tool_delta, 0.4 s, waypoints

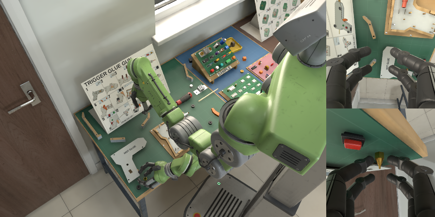R -96 1238 506, -76 64 6, -8 0 -100, 21, tips 18 -18 146, 18 19 146, -18 19 146, -18 -19 147. L -94 1052 769, 0 100 0, 66 0 -75, 31, tips 18 23 147, 18 -24 147, -18 -23 147, -18 23 147. Base. Camera 2009, 0 81 58, 100 0 0

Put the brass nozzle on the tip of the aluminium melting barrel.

R502500501500500498486t500508500i500493500m500493500r500508500 L501500500500500500499t500501500i500500500m500500500r500500500 B500500499
